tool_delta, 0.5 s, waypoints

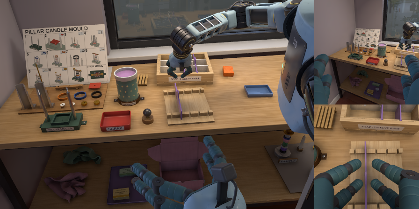R 65 510 975, -3 85 53, 100 0 5, 15, tips 19 -15 131, 19 16 131, -19 14 131, -19 -14 131. L 16 327 300, -45 7 89, 89 3 45, 112, tips 19 66 131, 19 -66 131, -19 -66 131, -19 66 131. Base. Camera 677, -3 57 82, 100 5 0

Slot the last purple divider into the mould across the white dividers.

R499496501500500500501t500500500i500500500m500500500r500500500 L498496502500500500500 B501500500
